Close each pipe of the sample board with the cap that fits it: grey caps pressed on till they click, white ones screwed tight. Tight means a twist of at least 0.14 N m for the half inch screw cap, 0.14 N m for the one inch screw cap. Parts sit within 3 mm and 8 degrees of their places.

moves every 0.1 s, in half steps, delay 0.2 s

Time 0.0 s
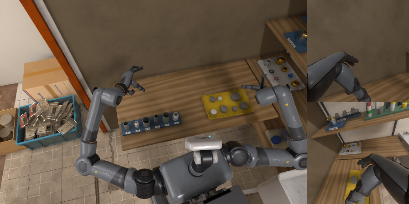C559 R631723402473567570595531507096t517487622i529606624m506607625r482607621e664734310 L481707407564568537515536408096t517513622i529394624m506393625r482393621e418738306

hold
R500496500 L500496500
R500488500e500488500 L500488500e500488500
R500478500e501476498 L500478500e500476500
R501468498e500468500 L501466498e500468500
R501456498e500464504 L501458498e501462503
R500450500e500456504 L500450500e501454503
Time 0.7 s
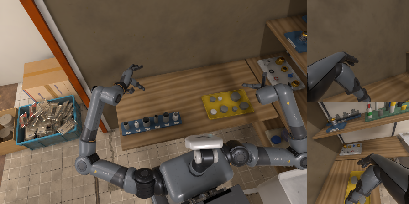C559 R632718402473567569595531507096t517487622i529606624m506607625r482607621e664729310 L481702407564568537515536408096t517513622i529394624m506393625r482393621e418734306

R499450502e501452503 L500450500e501452503
R500452500e500452500 L500454500e500454500
R498456499e500456500 L500456500e500456500
R498458499e500458500 L500456500e500456500
R500458500e501458498 L500458500e500458500
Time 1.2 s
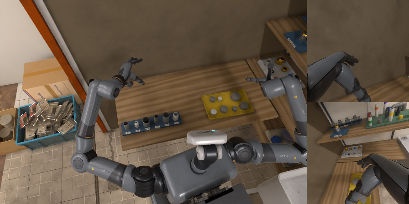C559 R631704402473567569595531507096t517487622i529606624m506607625r482607621e665717311 L481688407564568537515536408096t517513622i529394624m506393625r482393621e418721306

R502456501e500458500 L500458500e500458500
R500456500e500456500 L500456500e500456500
R500458500e501456498 L500458500e499456497
R500458500e501458498 L500458500e500458500
R500460500e500460500 L499460497e500460500
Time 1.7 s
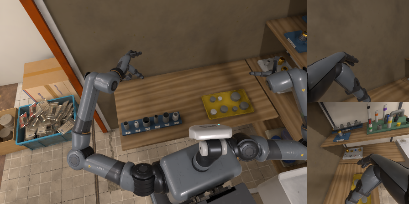C559 R632693402473567569595531507096t517487622i529606624m506607625r482607621e665705310 L481677407564568537515536408096t517513622i529394624m506393625r482393621e418709306

R500464500e500464500 L500464500e500464500
R498466499e500466500 L500466500e500466500
R498464499e500466500 L500464500e500466500
R500462500e500464500 L500462500e500462500
R500462500e501462498 L500462500e500460500
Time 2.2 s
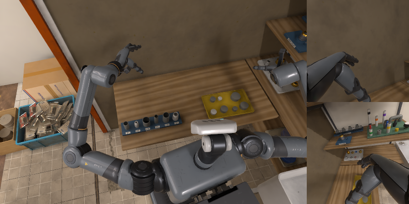C559 R631683402473567570595531507096t517487622i529606624m506607625r482607621e665695311 L481667407564568537515536408096t517513622i529394624m506393625r482393621e418699306

R500464500e499462497 L500464500e501462498
R500472500e499466493 L500470500e500466496
R500482500e499476493 L500480500e498476495
R501492498
hold
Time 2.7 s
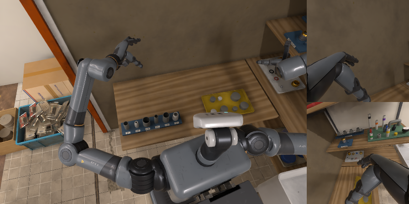C559 R631675402473567569595531507096t517487622i529606624m506607625r482607621e664686309 L481659407564568537515536408096t517513622i529394623m506393625r482393621e418690306

L500498500
hold
hold
B500500502
B502500512
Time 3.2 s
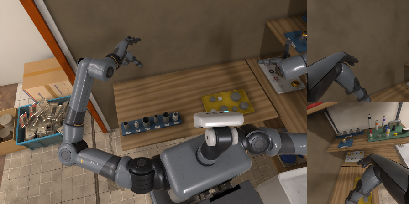C559 R631675402473567569595531507096t517487622i529606624m506607625r482607621e664686309 L481659407564568537515536408096t517513622i529394623m506393625r482393621e418690306

B504500529
R497500503 L496500500 B507500548
B508500559
R492498503 L491502500 B509501562
B508500557
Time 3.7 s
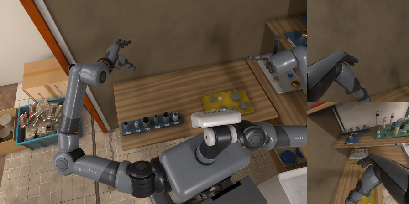C559 R616675414465567566593531518096t517487622i529606623m506607625r482607621e659686326 L466659400559568544526536410096t517513622i529394623m506393625r482393621e415690292

B507500546
B504500529
hold
R507500499 L508498501
hold
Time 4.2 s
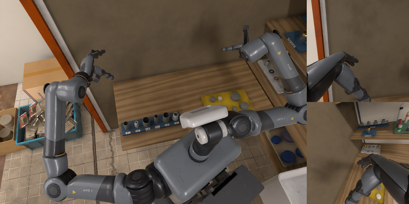C559 R593675425456567560590531532096t517487622i529606623m506607625r482607621e650685345 L447659390552567552539536415096t517513622i529394623m506393625r482393621e413690275

hold
hold
hold
hold
R501500498
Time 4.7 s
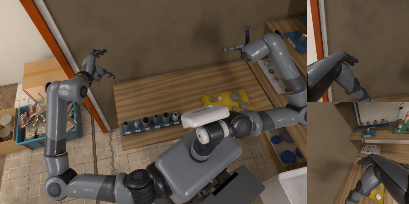C559 R595675425456567560590531531096t517487622i529606623m506607625r482607621e651686344 L448659391552568552538536415096t517513622i529394623m506393625r482393621e413690276

hold
hold
hold
Rr500497501
Rr502477499
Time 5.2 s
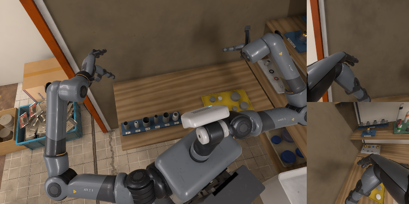C559 R595675425456567560590531531096t517487622i529606623m506607625r482607621e651686344 L449659391552568552538536415096t517513622i529394623m506393625r482393621e413690276

Rr505443481
Rr504442456
Rr502464452
hold
hold
